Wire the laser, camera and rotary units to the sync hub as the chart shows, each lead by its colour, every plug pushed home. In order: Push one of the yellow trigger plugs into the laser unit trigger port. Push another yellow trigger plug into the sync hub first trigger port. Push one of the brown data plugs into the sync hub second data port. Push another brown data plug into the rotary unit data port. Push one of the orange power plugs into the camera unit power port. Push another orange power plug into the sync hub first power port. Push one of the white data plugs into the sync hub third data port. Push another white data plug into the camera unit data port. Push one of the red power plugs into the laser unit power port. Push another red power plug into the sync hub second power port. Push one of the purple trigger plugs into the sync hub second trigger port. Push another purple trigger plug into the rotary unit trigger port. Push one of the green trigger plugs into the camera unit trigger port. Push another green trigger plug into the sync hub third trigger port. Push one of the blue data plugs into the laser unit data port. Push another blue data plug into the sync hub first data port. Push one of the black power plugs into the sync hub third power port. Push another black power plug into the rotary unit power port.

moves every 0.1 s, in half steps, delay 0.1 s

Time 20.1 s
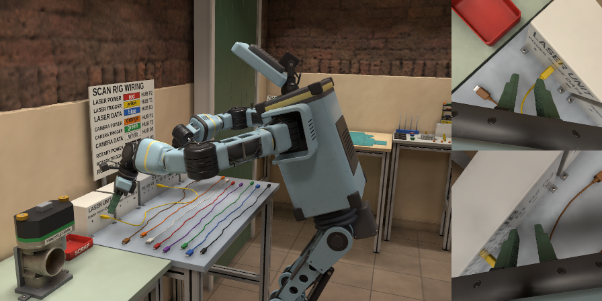C514 R442641720475590537587503549026e515582747 L403641599459591489473499596026e484584556

R526500544500536502500 L518500484500466500500
R528500544500538500500 L519500482500466500500
R528500542500538500500 L519500482500466500500
R528500542500538502500 L520500485500466500500e498494501
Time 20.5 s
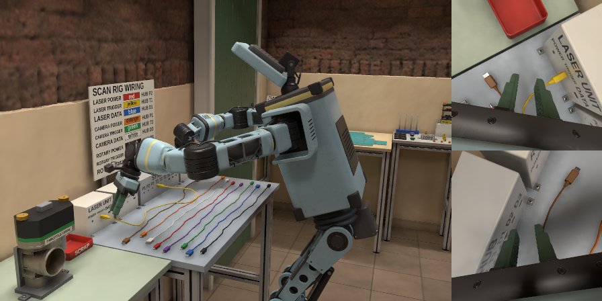C514 R448641730485590542597505524026e517583753 L407641596463591479450500586026e484585556

R528500542500536502500 L520500485500466500500
R528500544500536502500 L519500482500466500500
R526500544500538500500 L519500482500466500500
R527502542500538500500 L518500484500466500500
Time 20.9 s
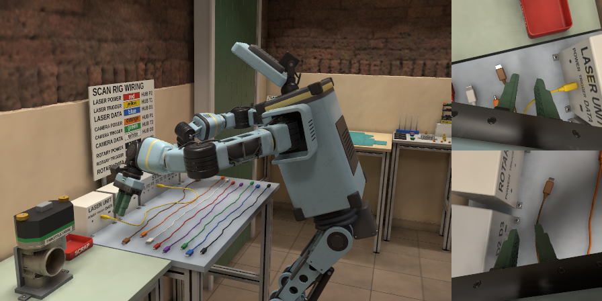C514 R454641739496590544600507497026e519583758 L411641592470591471429499571026e484584556

R528500542500536502500 L520500485500466500500
R527500540500536502500 L520502485500466498500
R527500542500538502500 L520504485500466500500
R527510540500538502500 L520512485500466500500
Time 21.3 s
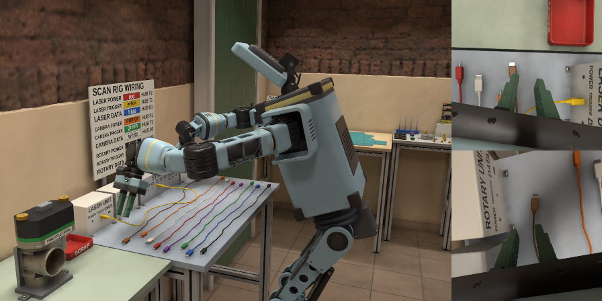C514 R460641748507590543595507469026e522584763 L416641589479591464414500550026e484584556

R527518540500536502500 L520520485498468500500
R521522530500530500500e509502513 L515522489498472500500
R513520522500524500500e504498507 L512520493500478500500
R506510510 L505514495
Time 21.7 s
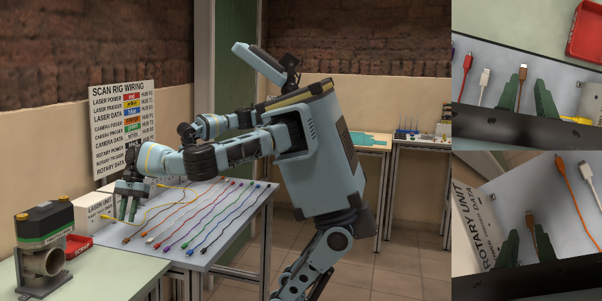C514 R465645755516590540584508447026e524586767 L419645586487591460405500530026e484586557

R503506503500504500500 L503508497500496500500
hold
hold
R501514502500498500500 L499512498
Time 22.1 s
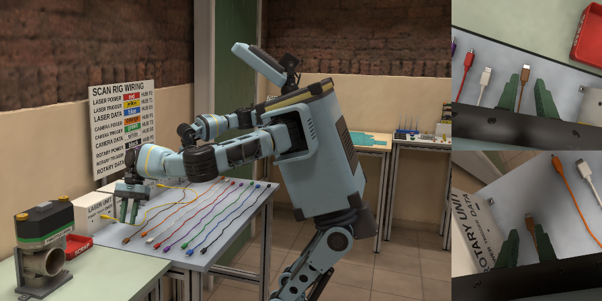C514 R465646756518590539582508444026e525586768 L420647586489591460404500526026e484587557

R505528505499496498500 L498528493500498498500
R508550510499496498500 L499550489
R507560512499496498500 L499560489500498500500
R508556510 L498554491
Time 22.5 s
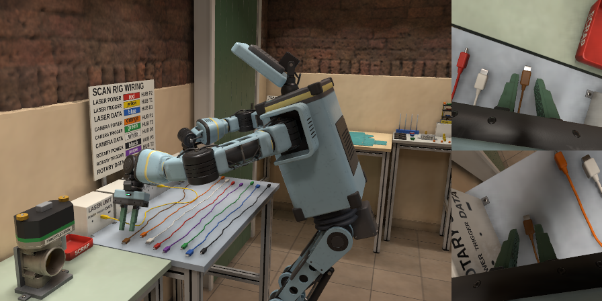C514 R466654758518590539583507445026e525588768 L420655584490591459403501525026e484589558

R502536507500498500500 L498536493
R503518503 L499518496
hold
R500500500
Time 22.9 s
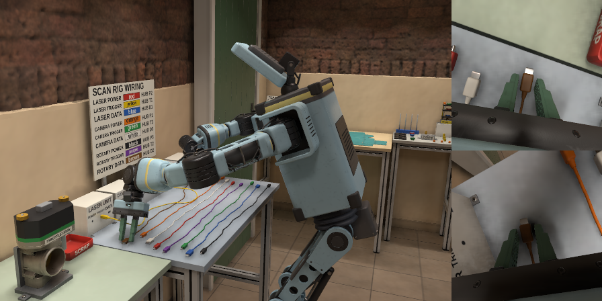C514 R467660759518590539584506446026e526593768 L419661583490591459403500525026e484592559

R500500500500500500474 L500500500500500500474
hold
R500500500
hold
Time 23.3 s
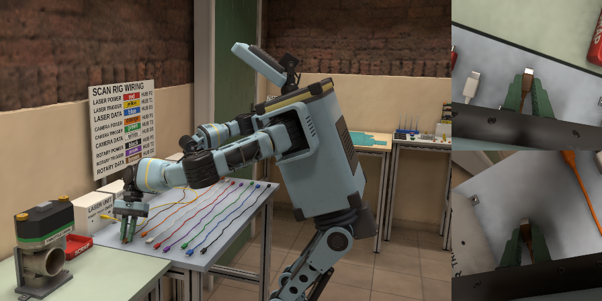C514 R467660759518590539584506446016e526593768 L419661583490591459403500525016e484592559

hold
hold
R500484500500494500500 L500484506500506500500
R500466502500486500500 L502466515500512500500
R498448508500478500500 L506450534500520500500
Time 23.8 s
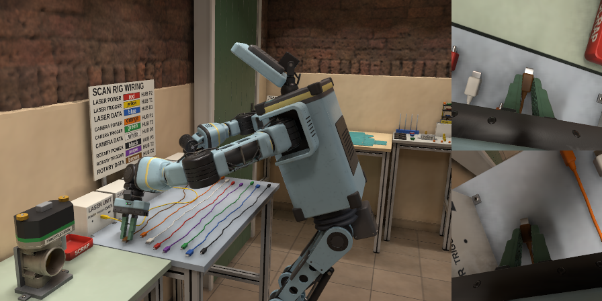C514 R467658759517590540586506449016e526592768 L419659584488591460404500528016e484592559

R498442510499470498500 L510442558500528500500
R497440512500466498500 L513440580500532500500
R498448514500466498500 L516446593500532498500e481480524
R498460516500466498500 L517458603500532498500
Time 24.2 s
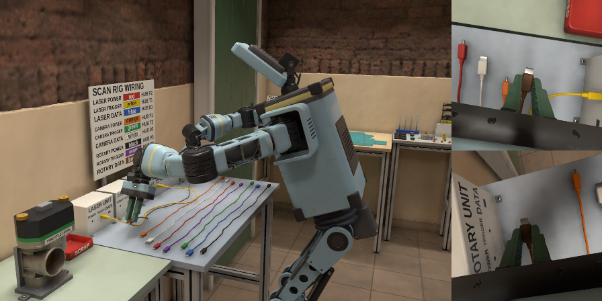C514 R467646761508590543595506470016e529585774 L422647597480591463412500547016e483588559

R498474516500468498500 L519470606500532500500
R498492514500466498500 L520486610500532500500
R496496516500466500500 L519494612500532500500
R498500516500466500500 L521500613500532498500
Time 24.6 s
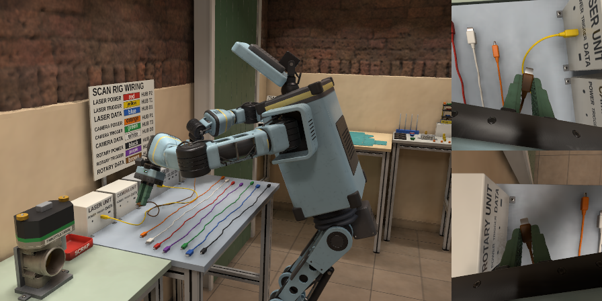C514 R466641764498590544600505495016e532580779 L426641620472591469426500567016e477587568

R498500516500466498500 L521500613500534500500
R500500516500466498500 L521500613502534500500
R498500514498466500500 L521500613502532500500
R498500514498466500500 L521500611502532500500
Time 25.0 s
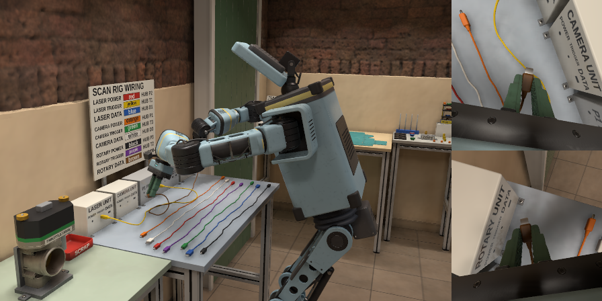C514 R466641768488590542598504520016e537579784 L430641645465591477444500583016e472588582

R498500514500466498500 L523500613500532500500
R498500514500466498500 L523502613500532500500
R498498514500466500500 L521502613500534500500
R500500515500466500500 L521500611502534500500
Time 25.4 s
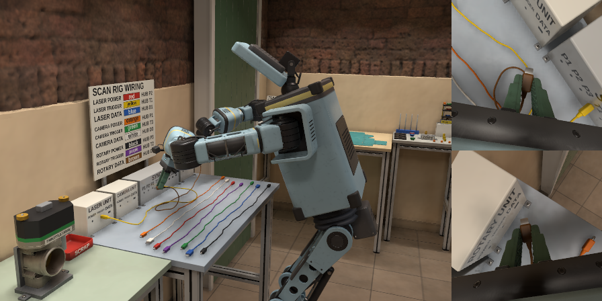C514 R465641771478590538590503544016e542578788 L435642669461591486466500594016e469589599

R501500513500466498500 L523498613502532500500
R499500512500466498500 L523500613500532500500
R498500514500466498500 L523500613500532500500
R500502515500466500500 L523500613502534500500
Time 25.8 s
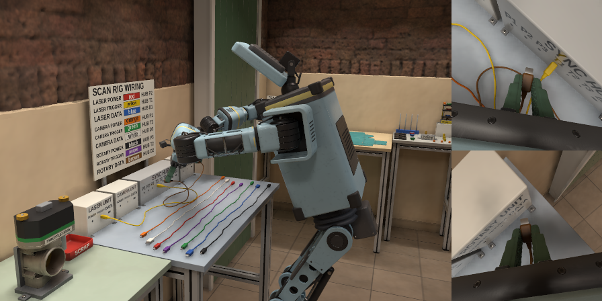C514 R465641774470590532575502566016e547577792 L440642693459591496490500599016e469589617

R501500513500466500500 L523500611502534500500
R501500513500466498500 L523500611502532500500
R499502512500466498500 L523502611500532500500
R499514510500466500500 L520516594500532500500
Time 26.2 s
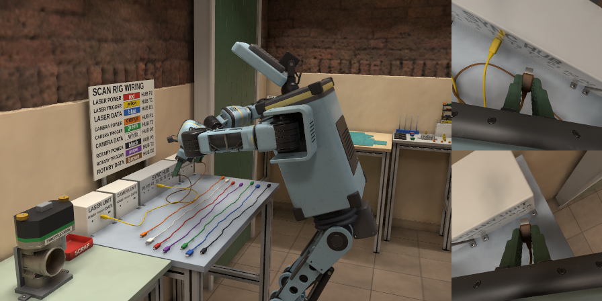C514 R465641777464590524556500583016e553577796 L445642718459591506514499599016e474588635

R500526506500468500500 L517530572502532500500
R501536502500476498500 L508540541502524500500
R500538500500484498500 L502540515502516500500
R500526500500492500500 L500528502
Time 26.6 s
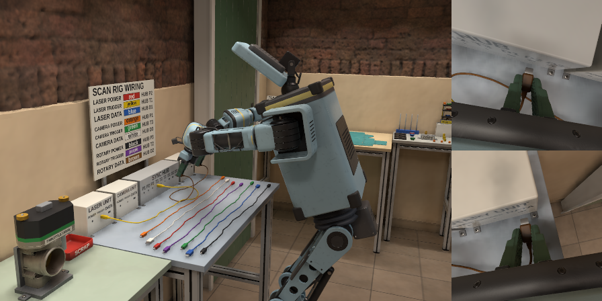C514 R465647778461590516538500593016e556579798 L448648731461591514534499594016e480590647

L500510500500502500500
R500500500
hold
hold
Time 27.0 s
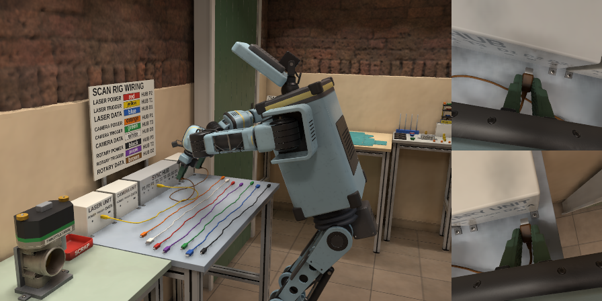C514 R465650778460590515536500593016e557581798 L448651731461591515536499593016e480592647

hold
R496498501 L496498501
R489498501 L491496504
R487498503 L488498505
R489500503 L490500506
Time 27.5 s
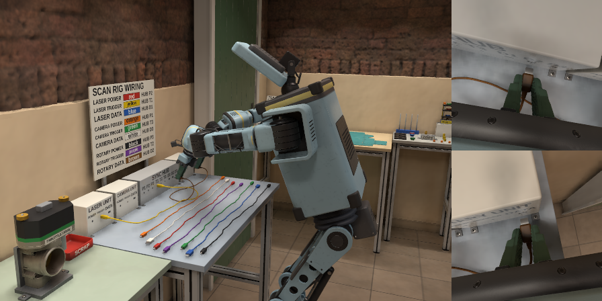C514 R464649778460590515536500593016e556581797 L447650731461591515535499594016e481591647

R491500504 L491500504
R491500504 L491498504
R491500504 L489498503
R488500505 L489500503
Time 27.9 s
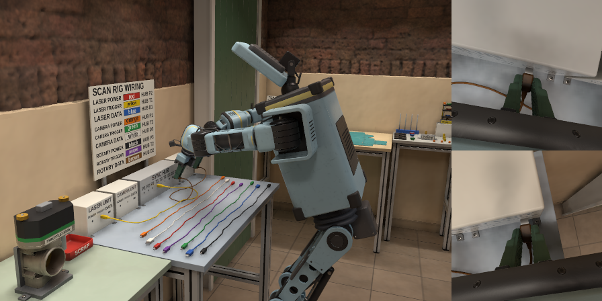C514 R462649779460590515536500593016e554581796 L445650732462591515535499593016e482591649

R484500506 L482500506
R477500509 L477500509
R475502510 L475500510
R473502510 L473502510
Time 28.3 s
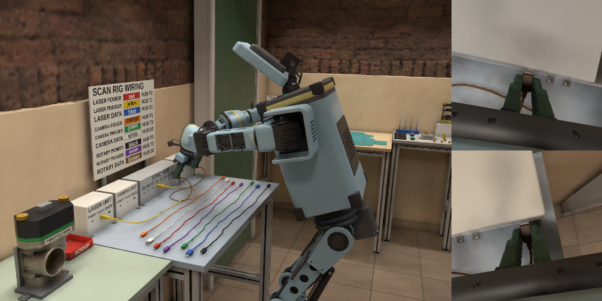C514 R460649779461591515536500593016e552581795 L444650733463592514535500594016e483591651

R480500507
L480500507
hold
hold
R491502504 L491502504
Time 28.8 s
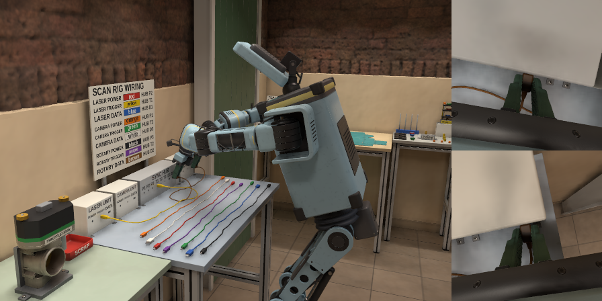C514 R460649779462591515536500593016e551581795 L443650733463592514536500593016e484591652

R502502499 L502502499
L504502499
R502500499
L502500499
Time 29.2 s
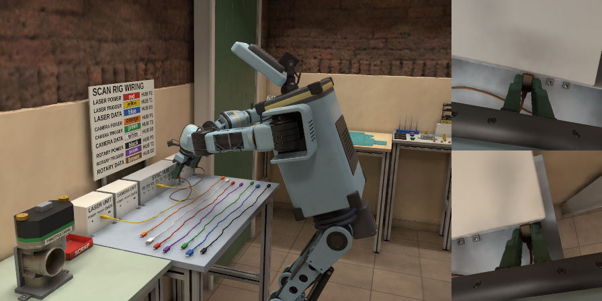C514 R460649780460590515536500593016e553581796 L443650733461591515536499593016e482591650

hold
hold
hold
R502500499500500498510 L502500499500500498510
hold
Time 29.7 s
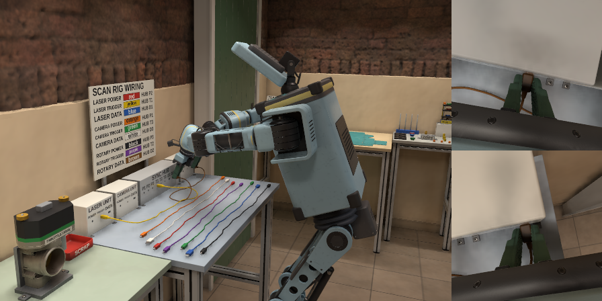C514 R460649779460590515536500593016e553581796 L443650733461591516536499593018e482591650

R502500499500500500500 L502500499
R500500500
R500494500 L500494500
R500484500 L500484500
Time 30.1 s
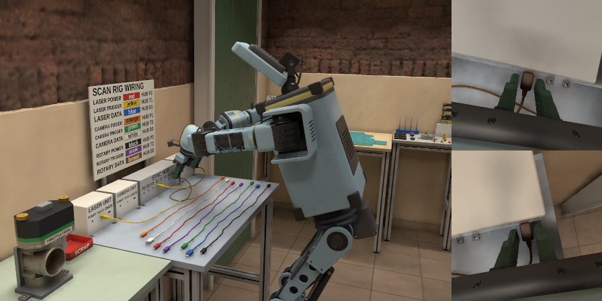C514 R460650779460590515536500593026e553581796 L443650733462591516536499593026e482591650

R507468498 L507468498
R516454494 L518454492
R523454491e519472513 L523456489
R525470490 L523470491
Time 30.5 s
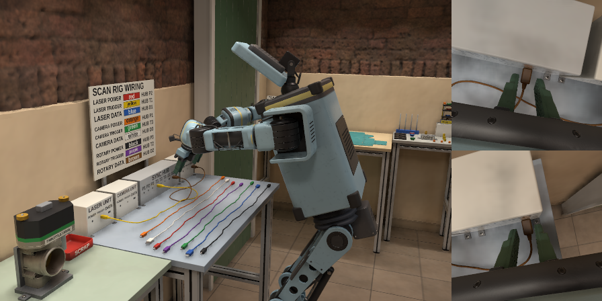C514 R463642778460590515536500593026e555578797 L446643732462591516536499593026e480588648

R518486492 L516486494
L507492498
hold
hold
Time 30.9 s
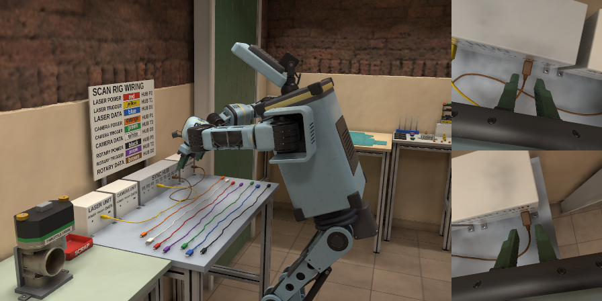C514 R466639777460590516536500593026e558576799 L449640731462591516536499593026e478586645

hold
B500502500
B500507500
B501514499
B502521499
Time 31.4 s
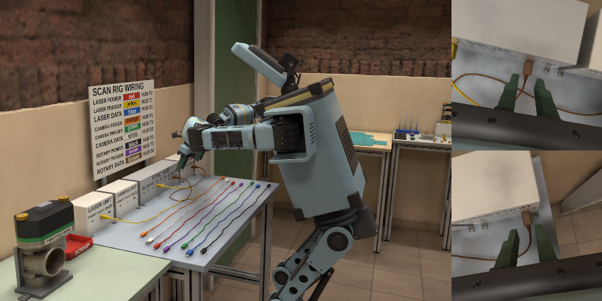C514 R465639777460590515536500593026e557576797 L448640730462591516536499593026e478586644

B502527499
B502531499
B502533499
B502533499
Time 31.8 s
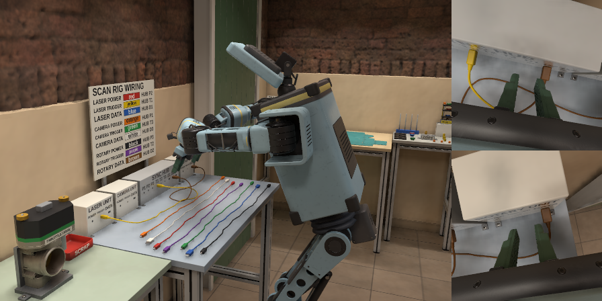C514 R461639767460590515536500593026e553576788 L444640720462591516536499593026e473586635

B502532499
B502529499
B502523499
B502517499
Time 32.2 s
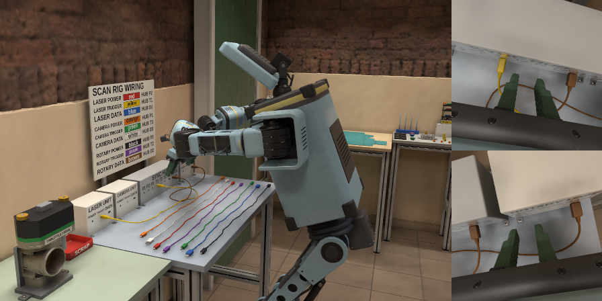C514 R456639754460590516536500593026e548576775 L438640708462591516536498593026e468586623

B501510499
hold
hold
R503502503500506500496 L501502496500494500496 B500500500
